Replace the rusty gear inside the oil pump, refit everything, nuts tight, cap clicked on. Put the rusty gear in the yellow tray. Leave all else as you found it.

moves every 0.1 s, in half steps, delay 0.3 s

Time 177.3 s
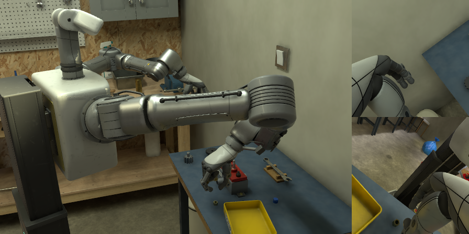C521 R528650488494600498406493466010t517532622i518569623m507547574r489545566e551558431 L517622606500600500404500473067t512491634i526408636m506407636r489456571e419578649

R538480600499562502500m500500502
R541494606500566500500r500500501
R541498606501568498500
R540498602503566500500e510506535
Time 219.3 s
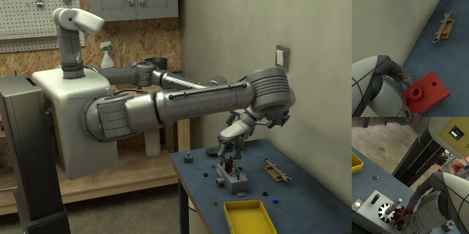C521 R544645522495600500404495473000t518540622i521562624m507548569r489545561e556560458 L564653592500600500408500539051t513484634i525417636m507417635r489454560e457591629

Lt502482497
Lt502482497
Lt501482497
R496488499 Lt501482497
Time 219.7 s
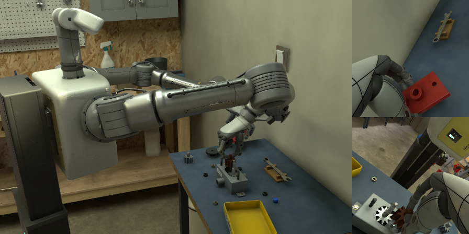C521 R544642522495600500404495473000t518540622i521562624m507548568r489546560e555558458 L564653592500600500408500539051t513484634i525417636m507417635r489454560e457591629

R496474499 Lt501482497
R497450497 Lt501482497
R498428496 Lt501482497
R500426472 Lt501482497
R502442436 Lt501482497
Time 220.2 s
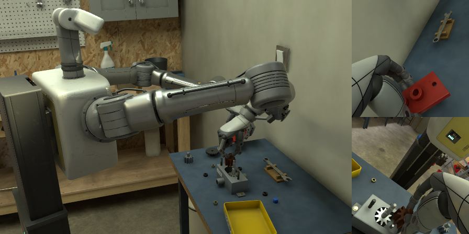C521 R544639522495600499404495472000t518540622i521562624m507548568r488546560e555555457 L564653592500600500408500539051t513484634i525417636m507417635r489454560e457591629

R506466406 Lt501482497
R508486391e482488416 Lt501482497i500509498
R509496387497500500500e478490418 Lt501482497
R508498389 Lt501482497
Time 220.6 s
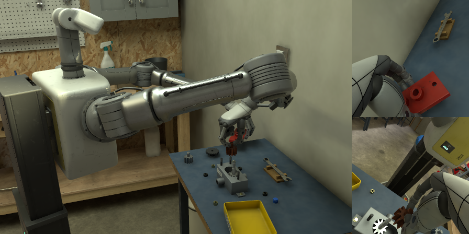C521 R544626513495600500404496472000t518540622i521562624m507548568r488546560e552549444 L564653593500600500408500539051t513484634i525417636m507417635r489454560e457591629

R507498390 Lt501481497
R506500387t504514494 Lt501481497
R508502389 Lt501482497
R508504389t504514494 Lt501482497
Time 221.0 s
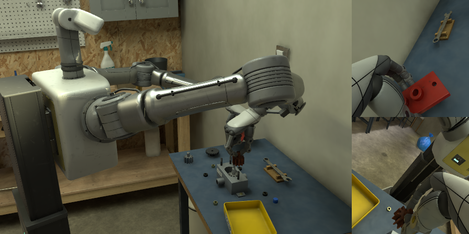C521 R546626493496600500404496473000t518540622i521562624m507548568r488546560e548547429 L564653592500600500408500539051t513484634i526417635m507417635r489454560e457591629

R507526401t504514494 Lt501481497
R505556423t504514494e486516470 Lt501481497i499508499
R503584453t504514494e507522501 Lt501481497
R500600482t505514494e525530524 Lt501482497
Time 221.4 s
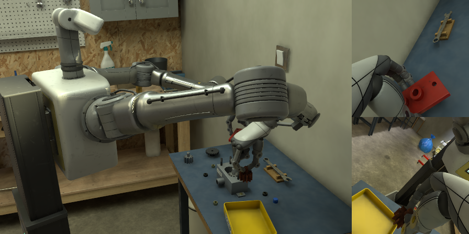C521 R549627467495600500404496473000t518540622i521562624m507548568r488546560e537549407 L564653592500600500408500539051t513484634i526417635m507417635r489454560e457591629

R498600496t505514494e531536532 Lt501482497i499509499m499509498
R496586499t505514494e530534533 Lt501482497
R496562499t505514494 Lt501482497
R494538500t505514494 Lt501482498
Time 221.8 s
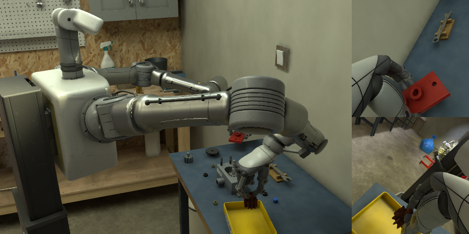C521 R550643459495600499404495473000t518540622i521562624m507548568r488546560e538552408 L564653592500600500408500539051t513484634i526417635m507417635r489454560e457591629

R496516499t505514494 Lt501482498
R497502500t505514494 Lt501482497
Rt505514494 Lt501481497
Rt505514494 Lt501481497
